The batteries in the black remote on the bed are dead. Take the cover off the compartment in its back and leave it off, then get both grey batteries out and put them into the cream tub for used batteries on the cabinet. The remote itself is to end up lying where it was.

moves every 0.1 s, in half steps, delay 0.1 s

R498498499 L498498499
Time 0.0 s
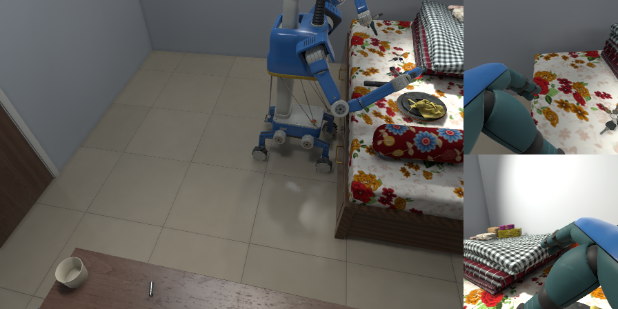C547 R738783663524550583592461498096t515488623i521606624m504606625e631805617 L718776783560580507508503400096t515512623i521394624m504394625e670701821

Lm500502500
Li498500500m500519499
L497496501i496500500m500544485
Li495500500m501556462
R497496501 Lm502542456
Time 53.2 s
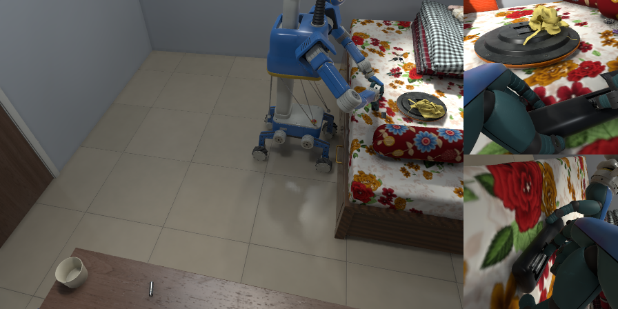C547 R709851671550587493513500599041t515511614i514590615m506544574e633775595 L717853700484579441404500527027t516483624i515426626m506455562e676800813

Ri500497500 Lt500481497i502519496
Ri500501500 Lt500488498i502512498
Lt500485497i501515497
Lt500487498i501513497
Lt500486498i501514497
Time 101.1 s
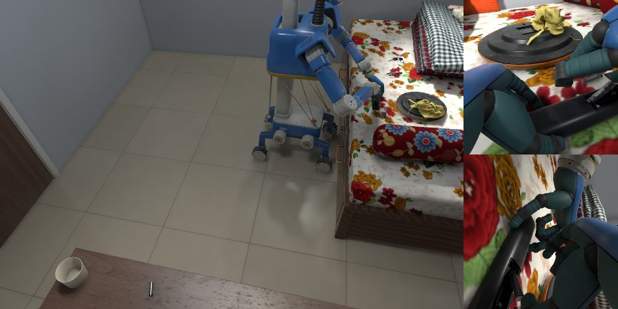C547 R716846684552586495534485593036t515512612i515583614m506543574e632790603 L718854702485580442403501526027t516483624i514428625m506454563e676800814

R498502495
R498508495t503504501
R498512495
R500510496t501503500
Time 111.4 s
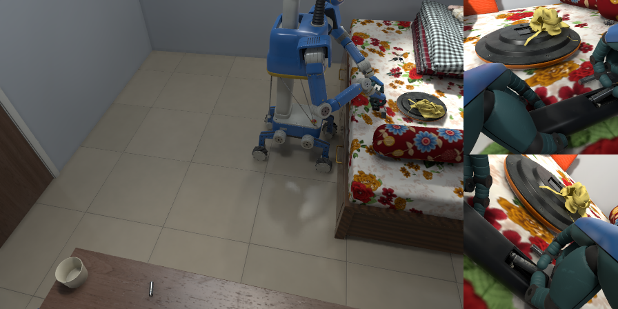C547 R713854673512599498597488479000t518536606i519557608m506545563e611824639 L718854701485579441404501527027t520483624i515427625m506454563e676800813

hold
R498498499
R498496499
R498494499
R496492498
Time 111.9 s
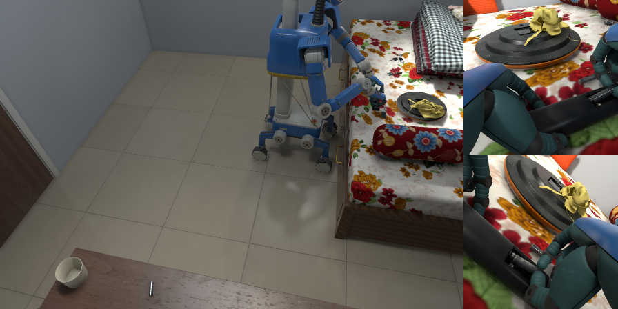C547 R713853673512599498597488478000t518536606i519556608m506545563e611824639 L718854701485579441404501527027t520483624i515427625m506454563e676800814

R498492499
R498490499t500504498 Lt500473494
R500488500
R498484499
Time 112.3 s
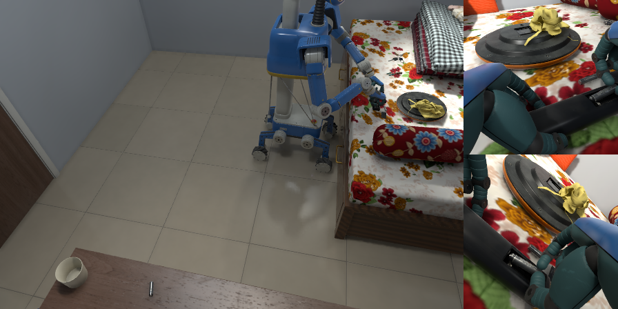C547 R712852673512599498597488478000t518536606i519556608m506545563e611824639 L718854701484579441404501527027t520483624i515427625m506454563e676800814

R500482500
R500482500
R500480500
R497478501
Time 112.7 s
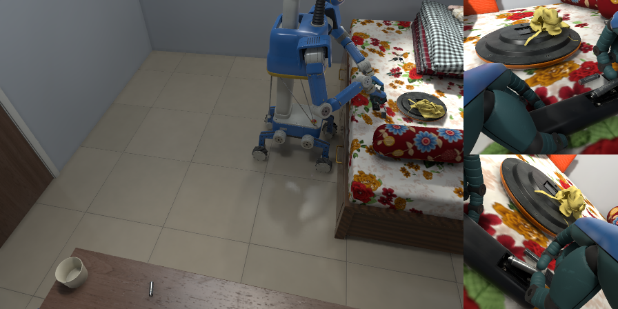C547 R712849673512599498597488478000t517536606i519556608m506545563e612824639 L718854701485579441404501527027t520483624i515427625m506454563e676800813

R497478501
R498480499
R500486500
hold
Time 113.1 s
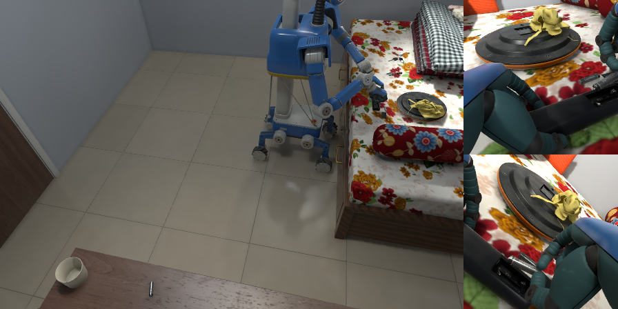C547 R712845673512599498597488479000t517536606i519556608m506545563e613824639 L718854701485579441404501527027t520483624i515427625m506454563e676800813

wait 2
L498494499t500476494i503522494
L498492499t499478495i502520495
Lt499482496i501517496
Lt499486498i501513498
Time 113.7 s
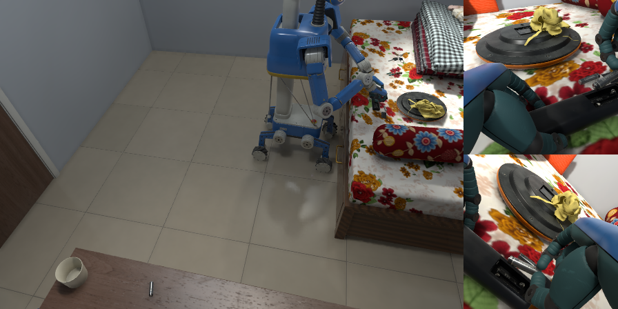C547 R712845673512599498597488479000t517536606i519556608m506545563e613824639 L718853701484579441404501527027t519483624i515427625m506454563e676800814

L498494499t500487498i502512498
hold
R497496496 L500496500t500488498
R495486488i500496497 L504496504505508498500
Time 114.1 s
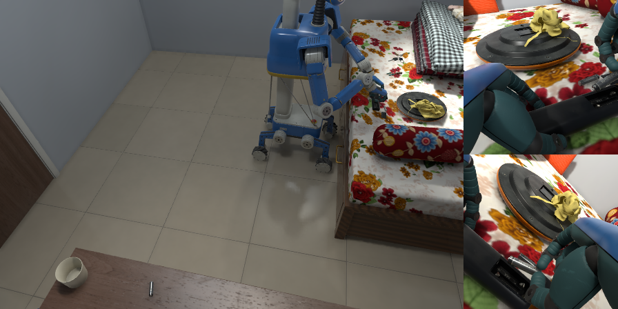C547 R712845673512599498597488479000t517536606i519556608m506545563e613824639 L718853701484579441404501527027t519483624i515426626m506454563e676800814

R493472479 L511494510511516496500i501512498
R487460467501500498500 L518492518517524493500t500487498
R483456458500496496500 L521494521520528492500
R476458450501492489500 L524492523521530490500i502514497
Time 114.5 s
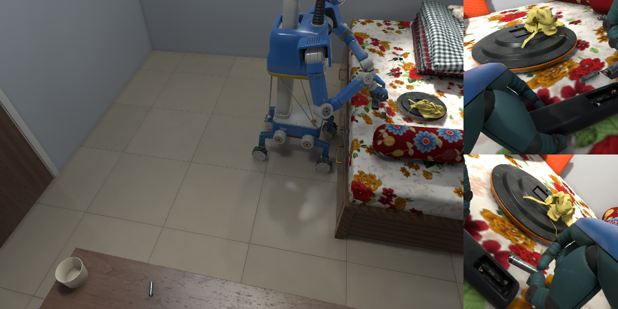C547 R711840669513599498597487479000t517535606i519556607m506545563e612823636 L720853703481584448407501536027t519483624i515426626m506454563e682793814

R469462446500486482500e443482440 L522492522521532490500t500485498i502515497
R464468442500482478500e419474433 L520494523521532488500
R462472438499480475500e406466433 L520494523521532486500i502515497
R461476440501478471500 L518494522519530485500t500483497i502516496
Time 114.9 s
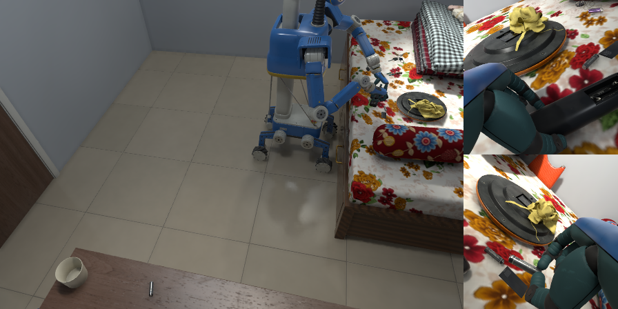C547 R706833658523597499596477487000t517535606i519556607m506545563e601819625 L725852708478591466417501556027t519483624i515427625m506454563e693779813

R460480442501476471500 L519496521519530485500
R461482445499476470500 L517496520519532485500
R462482445499478470500 L517496520517532484500
R462484445502478470500 L516496521515532483500
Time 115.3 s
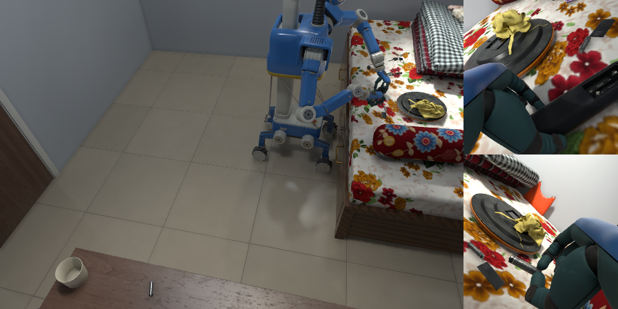C547 R699829647542591505591458503000t517535606i519556607m506545563e581809612 L729852713483597483432501573027t519483624i514427625m506454563e699768811

R465484449501478471500 L513496522514532480500e518458487
R470486456501480476500 L513496522513532479500e515462487
R478488469500486482500 L513498522513530479500e512468490
R488492483500492491500 L513498520511530479500
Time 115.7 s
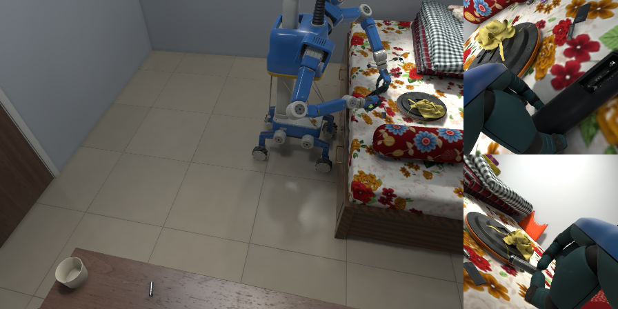C547 R692825635558580513578440517000t517535606i519556607m506545563e566790601 L733852719495600496452501588027t519483624i514427625m506454563e703758808

L510498521511530479500
L509498522509532478500
L509498522506532479500
L509496522504532478500
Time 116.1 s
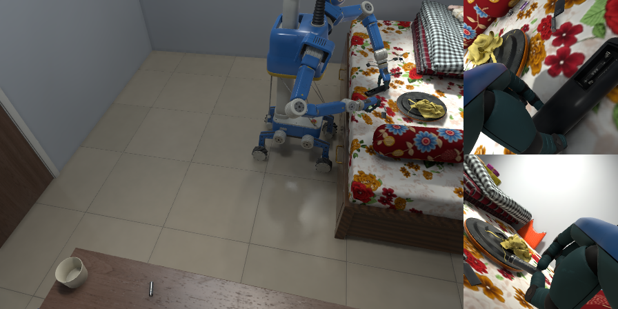C547 R691825634560579515577438518000t517535606i519556607m506545563e566788600 L736852723508600502470500595027t519483624i514427625m506454563e704754807

L509498522504532478500
L506498523503532477500
L506498523501530476500
L505500525501530476500t498483497
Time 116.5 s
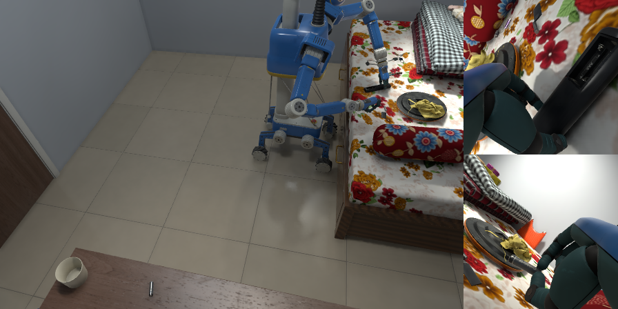C547 R691825634560579514577438518000t517535606i519556607m506545563e566788601 L739852728527596501496501600027t519483624i514427625m506454563e704749809

L505500525498530477500
L508500524498532477500
L506500523497530479500
L504502515498520486500
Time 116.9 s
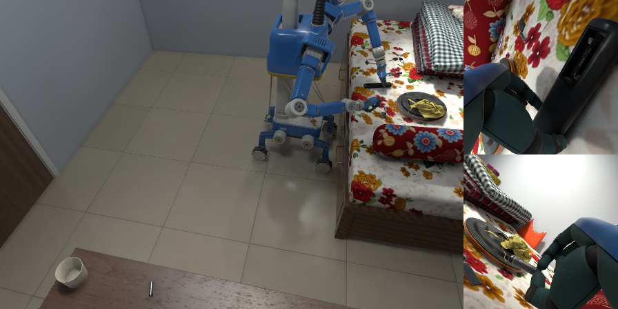C547 R691825634560579514577438518000t517535606i519556607m506545563e566788601 L740852732540591493515501599027t518483624i514427625m506454563e703748810

L500504509499508493500
hold
L499500502
hold
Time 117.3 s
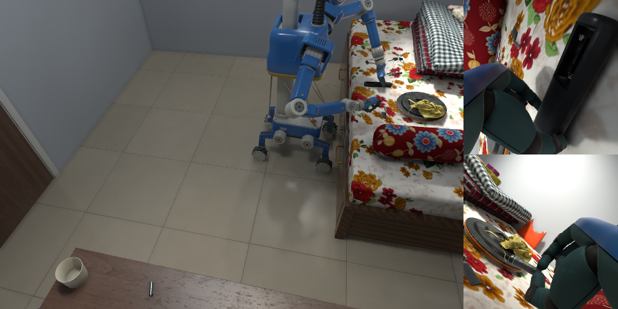C547 R691825634560579514577438518000t517535606i519556607m506545563e566788601 L741853734546588489524500597027t518483624i514427625m506454563e702748811

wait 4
R499496502 L502498501
hold
hold
hold
Lt500492499i502508499
Lt501500500i500501500
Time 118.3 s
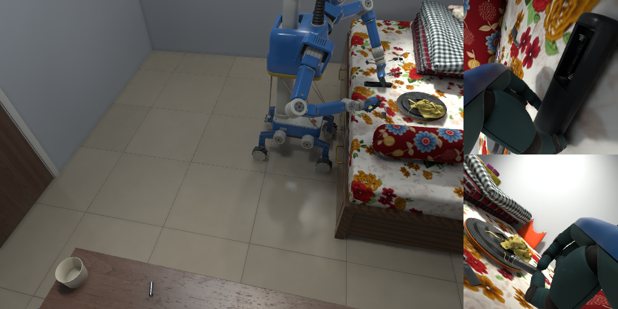C547 R691825634560579514577438518000t517535606i519556607m506545563e566788601 L741853734545588489523500597027t518483624i514427625m506454563e702748811

Lt500502500i500498500
Lt500504500i500496500
Lt499509500i500490500m500501503
Lt498509500i500490500m500502507
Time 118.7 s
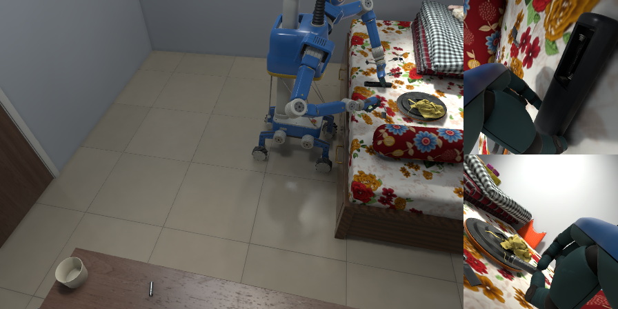C547 R691825634560579514577438518000t517535606i519556607m506545563e566788601 L741853734546588489524500597032t518486624i515423625m506454563e702748811

Li500494500m500502507
Lt498501500m500501507
Lt499498500m500500505
hold
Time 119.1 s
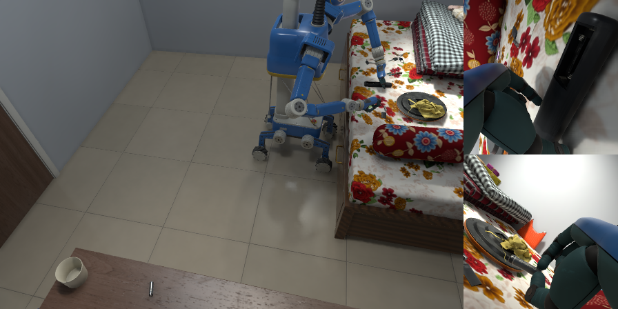C547 R691825635560579514577438518000t517535606i519556607m506545563e566788601 L741853734546588489524500597042t516493625i515415625m506457570e702748811

Lm500500502
hold
L497488501
L497472501
L498454499
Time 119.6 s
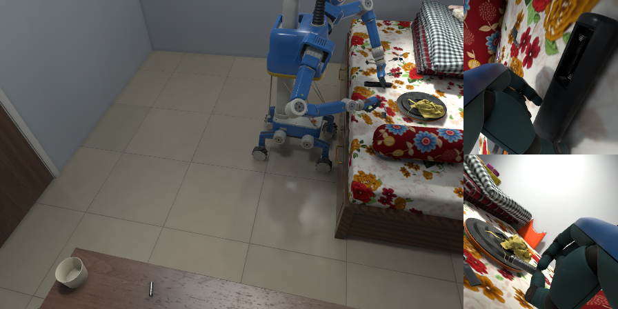C547 R691825635560579514577438518000t517535606i519556607m506545563e566788601 L741853734546588489524500597040t515491625i515415625m506457574e702748811

L497440496
L498438495
L498450495
L497468496
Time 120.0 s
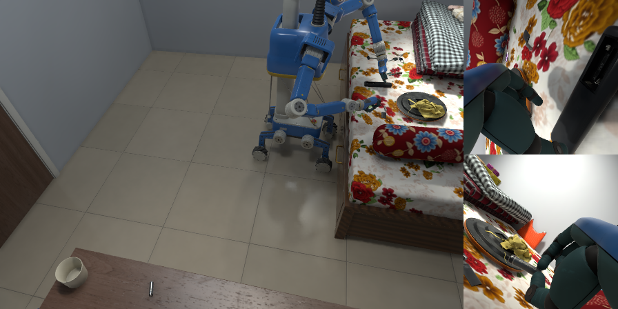C547 R691825634560579514577438518000t517535606i519556607m506545563e566788601 L741842733546588489524500597040t515491625i515415625m506457574e702738811

L498484499
hold
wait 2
Lt500502500i501497500
Lt499508501i500490501
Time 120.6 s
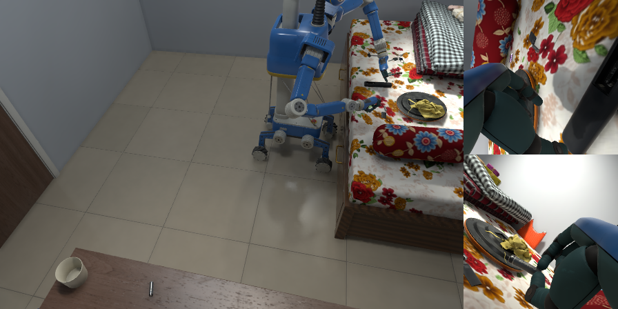C547 R691825635560579514577438518000t517535606i519556607m506545563e566788601 L741838733546588489524500597040t515491625i515415625m506457574e702734811

Lt499516500i500484500
Lt500518498i500483498
Lt501513498
hold
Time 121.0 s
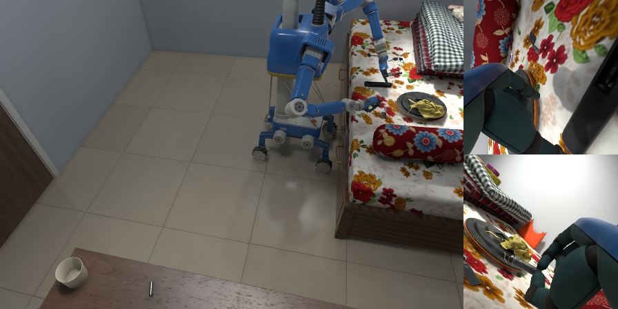C547 R691825634560579514577438518000t517535606i519556607m506545563e566788601 L741838733546588489524500597062t515505625i515399625m506457574e702734811

Lt500503499
hold
L498498499t500491501i500505501
L496498489499492502500t500484501i500511502
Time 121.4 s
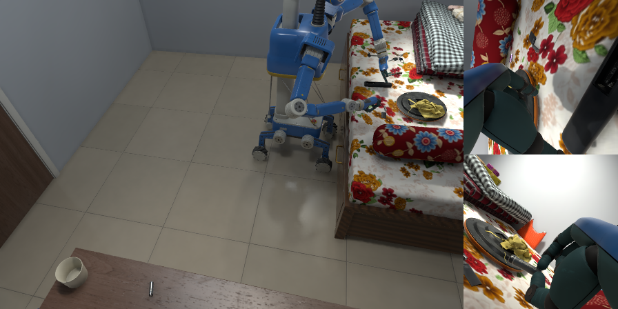C547 R691825634560579514577438518000t517535606i519556607m506545563e566788601 L741838733546588489524500597071t515512623i515395624m506457574e702734811

L494498477496482504500t500484498i500513501
L490498466494472508500t500487492i500513495
L488498461493466510500t500487484i500511490
L487496458493462510500t501490485i501512483
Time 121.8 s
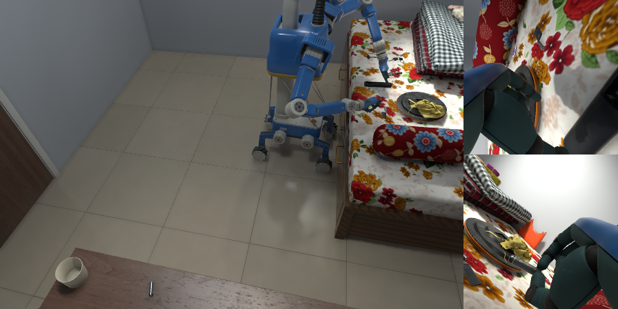C547 R691825634560579514577438518000t517535606i519556607m506545563e566788601 L739839727543590493509503600042t516492620i515412623m506457574e699747816

L490496457493462510500t501489490i501511487
L491496455493460510500t501489495i501510492
L491496455491462509500t501490498i501510498
L488496456491462509500t501492500i501508500
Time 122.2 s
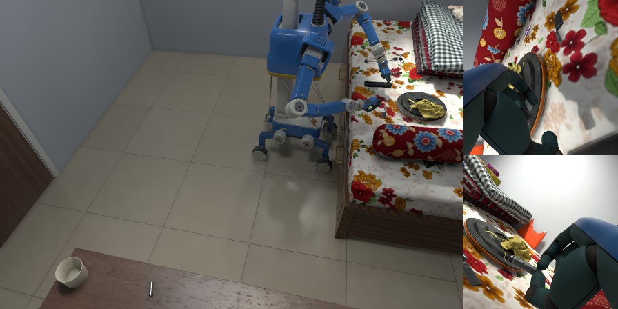C547 R691825635560579514577438518000t517535606i519556607m506545563e566788601 L738839720537593499485507599024t517480607i516425608m506457574e697759816

L488496456493462510500t499501499i500501499e507552468
L488496456493462510500t500503500i501504500e511546461
L489498454493462510500t500501500i500502500
L488498456493462510500t500501500i501506499m500500499
